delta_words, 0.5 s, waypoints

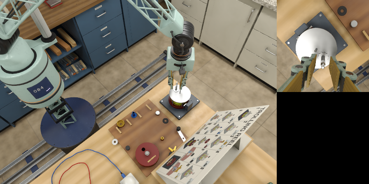R 137 922 644, 1 100 1, -99 0 12, 35. Camera 1056, -6 83 55, 100 7 0

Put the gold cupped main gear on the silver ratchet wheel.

R left 20 up 70 near 11 cw 1
